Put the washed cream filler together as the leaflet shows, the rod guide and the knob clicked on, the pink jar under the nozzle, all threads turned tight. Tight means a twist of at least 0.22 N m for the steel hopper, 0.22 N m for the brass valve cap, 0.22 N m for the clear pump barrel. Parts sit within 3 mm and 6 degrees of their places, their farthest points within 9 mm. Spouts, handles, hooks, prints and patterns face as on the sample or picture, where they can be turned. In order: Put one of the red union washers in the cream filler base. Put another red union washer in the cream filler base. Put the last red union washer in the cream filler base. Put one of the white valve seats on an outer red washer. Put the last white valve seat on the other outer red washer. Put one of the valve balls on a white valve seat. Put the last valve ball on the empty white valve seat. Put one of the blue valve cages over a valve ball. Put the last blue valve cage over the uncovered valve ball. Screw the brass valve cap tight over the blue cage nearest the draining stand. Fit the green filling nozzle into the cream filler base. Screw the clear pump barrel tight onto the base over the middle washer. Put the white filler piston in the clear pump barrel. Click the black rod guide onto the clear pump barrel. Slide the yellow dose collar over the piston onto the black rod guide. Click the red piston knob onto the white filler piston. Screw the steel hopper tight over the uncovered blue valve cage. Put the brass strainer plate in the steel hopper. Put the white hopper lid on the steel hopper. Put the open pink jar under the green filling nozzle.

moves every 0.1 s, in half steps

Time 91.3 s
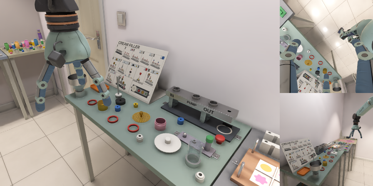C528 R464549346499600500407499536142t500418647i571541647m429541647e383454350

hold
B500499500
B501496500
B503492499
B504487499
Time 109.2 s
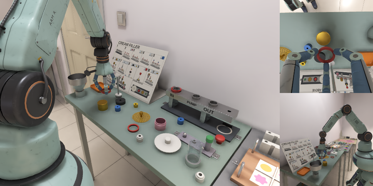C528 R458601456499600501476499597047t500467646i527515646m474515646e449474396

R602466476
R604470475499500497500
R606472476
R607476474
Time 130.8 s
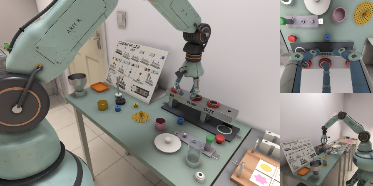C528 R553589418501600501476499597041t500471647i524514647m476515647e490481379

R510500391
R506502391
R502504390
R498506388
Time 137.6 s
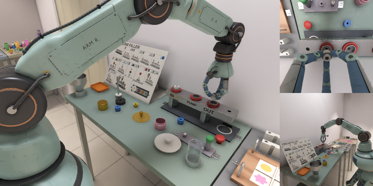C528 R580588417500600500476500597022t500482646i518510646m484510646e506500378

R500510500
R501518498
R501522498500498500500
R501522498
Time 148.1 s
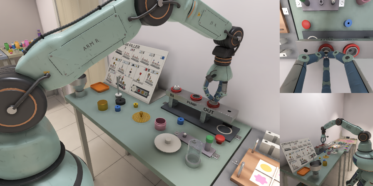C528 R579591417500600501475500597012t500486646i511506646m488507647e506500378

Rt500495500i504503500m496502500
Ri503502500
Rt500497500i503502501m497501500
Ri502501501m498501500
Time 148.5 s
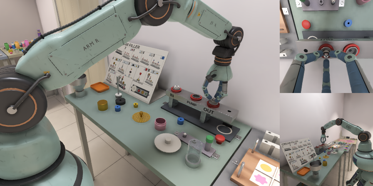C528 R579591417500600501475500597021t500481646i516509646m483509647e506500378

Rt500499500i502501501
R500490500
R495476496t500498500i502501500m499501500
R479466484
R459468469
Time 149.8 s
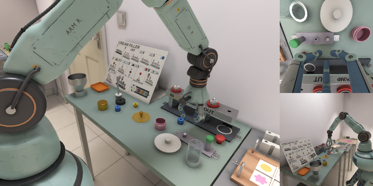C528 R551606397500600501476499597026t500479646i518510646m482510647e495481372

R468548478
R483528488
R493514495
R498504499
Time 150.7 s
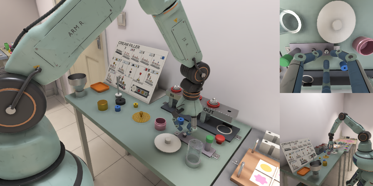C528 R547615393500600500476500597026t500479646i518510646m482510647e497483373

R498530499
R500526500
R500518500
R500508500
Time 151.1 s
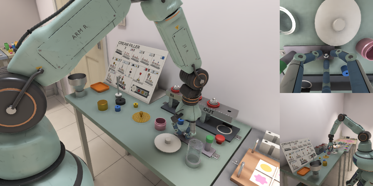C528 R546620393500600500476500597026t500479646i518510646m482510647e499487374

hold
hold
Rt500504500i496498500m504497500
hold
Rt500504500m504497500
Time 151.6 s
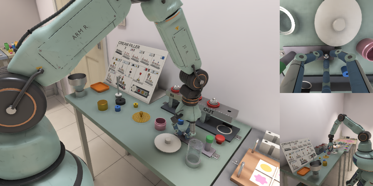C528 R546620393500600500476500597020t500482646i516509646m484509647e499487374

Rt500504500i496498500m504498500
Rt500504500i497498500
Rt500502499i496498498m505498498
Rt500503498i495497497m506497497
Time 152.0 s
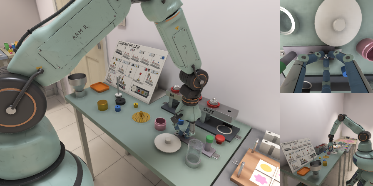C528 R546620393500600500476500597013t500485646i512507646m488507647e499487374

Rt500503499i496497498
Ri497498499m503498499
hold
hold
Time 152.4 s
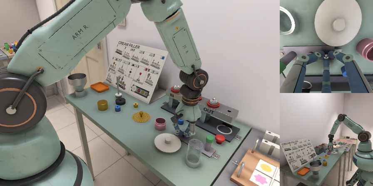C528 R546620393500600500476500597011t500486646i512507646m490506646e499487374

hold
R499488502
R499474508
R499458528
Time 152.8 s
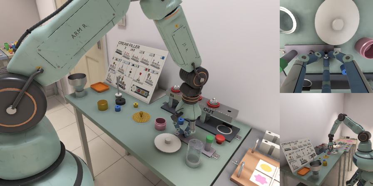C528 R546618394500600500476500597011t500486646i512507646m490506646e498485374

R498446549
R499440567
R499440578
R498442586
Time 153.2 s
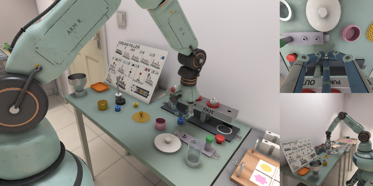C528 R546605408500600500476500597011t500486646i512507646m490506646e492481377

R497448588500498500500
R498450591i498497499
R499452593
R499456593
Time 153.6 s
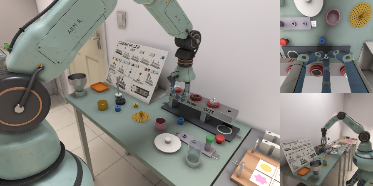C528 R546594427500600500475500597011t500486646i512507646m490506646e488483383

R499460593
R498466586
R498474580
R499490558
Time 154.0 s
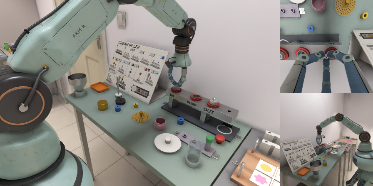C528 R545587446500600500475500597011t500485646i512507646m490506646e488489390

R499502537
R500504515
hold
hold
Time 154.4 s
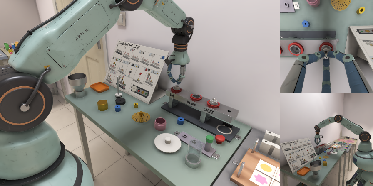C528 R545587451500600500475500597011t500485646i512507646m490506646e488493393

hold
R502510501
R504518500
R504522500
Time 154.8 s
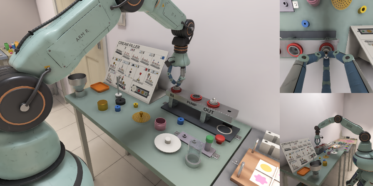C528 R546590451500600500475500597011t500485646i512507646m490506646e489493393

R502518501
hold
hold
hold
Rt500502499i498499499m501499499
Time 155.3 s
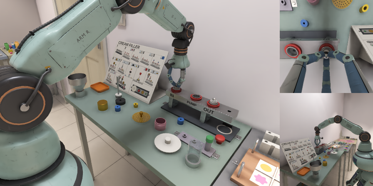C528 R546591451500600500475500597011t500485646i512507646m490506646e489494394

Rt500500501i499500500m501500500
Rt500498500i502501500m498501500
Rt500496500i504502500m496502500
Rt500495499i505502500m496502500
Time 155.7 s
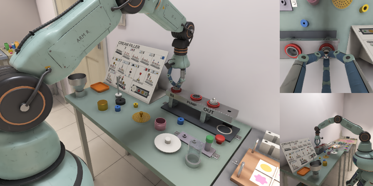C528 R546591451500600500475500597015t500483647i514508646m488507646e489494394

Rt500497500m495503500
hold
Ri501501500
R499496497
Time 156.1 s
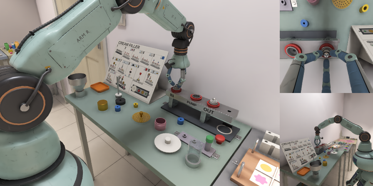C528 R546591451500600500475500597023t500480647i517509647m484509646e489494394

R499486497
R494474484500506500500t500490500i508505500m491505501
R486470461500516500500
R479482437500532500500
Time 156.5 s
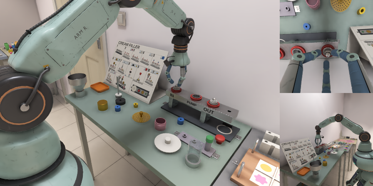C528 R544587447500600500481500598036t500473647i522513647m478513647e487489391

R479510423500550500500
R485538419500566500500
R494556423499574502500
R504566430501576503500
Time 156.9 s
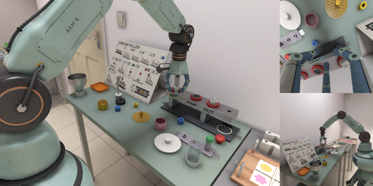C528 R541593430500600500526500597043t500471647i525514647m475514647e485481384

R513574440502572501500
R523576451500564500500
R528572466498548499500
R526558481500530500500
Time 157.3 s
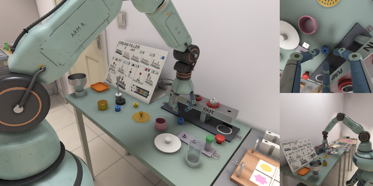C528 R545609419500600500567500574043t500470647i525514647m475514647e492487383

R519538491500514500500
R511520496
R503508499
hold
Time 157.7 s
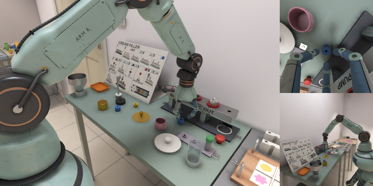C528 R548615418500600500571500570043t500470647i525514647m475514647e495491384

hold
R497506501
R495514502
R495524502
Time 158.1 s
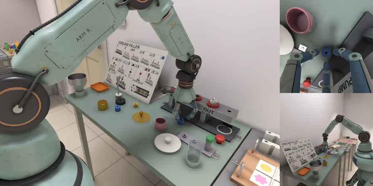C528 R547617418500600500571500570043t500470647i525514647m475514647e496491384

R495530502t500505500i496498500m506497500
R497526501
R500518500t500505500i496498500
R500510500t500505500i496498500m506497499
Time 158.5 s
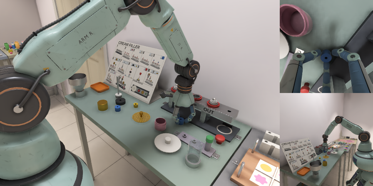C528 R547622418500600500571500570032t500476647i522512647m480512647e497495385

Rt500505500i496498500m505497499
Rt500505500i496497500m505497500
Rt500501500i498499500m500499500
Rt500504498i496497498m504497498
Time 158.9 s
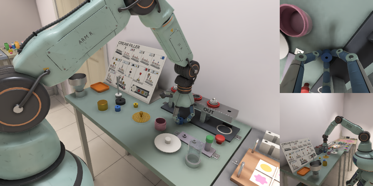C528 R547622418500600500571500570027t500478647i519511647m482510647e497495386

Rt500507497i492495496m509495495
R500498500t500510496i489493495m512493494
R501488498t500509496i489494495m511494494
R502474494500498500500
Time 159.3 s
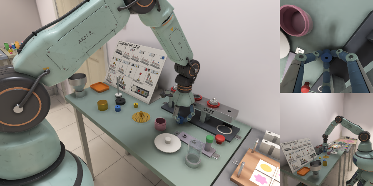C528 R547620418500600500571500570024t500480646i518511646m484510646e497494385

R506452487500488500500
R511430479500476500500
R524416475500458500500
R537412475500442500500
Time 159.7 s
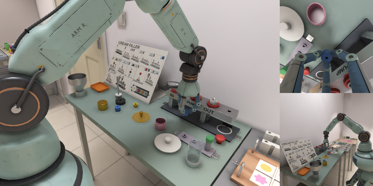C528 R551605414500600501552499585024t500480646i518511646m484510646e494486380

R552418481498432499500
R565422491498426499500
R573432503497426501500
R580440511498430499500
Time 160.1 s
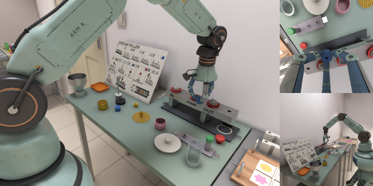C528 R565589413500600500502500600024t500480646i518511646m484510646e496485376

R579454519500442500500
R574468521500456500500
R553490519500476500500
R529504513
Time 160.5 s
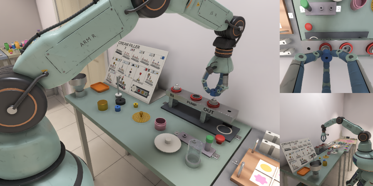C528 R578583417499600500475499597024t500480646i518511646m484510646e504496377

R513506506
R504502502
hold
hold
R502512501
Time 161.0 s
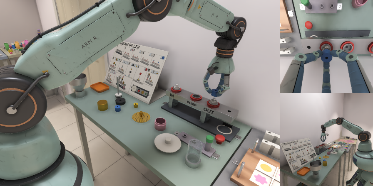C528 R579584417500600501475499597024t500480646i518511646m484510646e505498377

R502522501
R502528501
R502524501
R500522500
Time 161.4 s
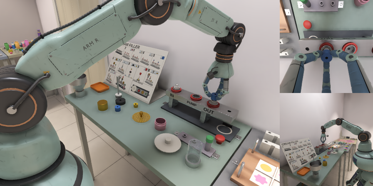C528 R580589417500600501475499597024t500480646i518511646m484510646e506500378

R500518500
R500510500
hold
R500500500
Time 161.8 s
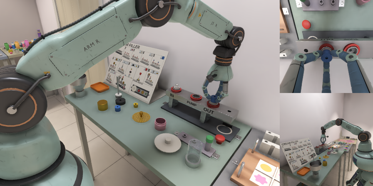C528 R580591417500600501475499597024t500480646i518511646m484510646e507501378

hold
Rt500506498i492495496m508496497
Rt500502499i497498499m503499499
R500498500t500499500i501501500m499500500
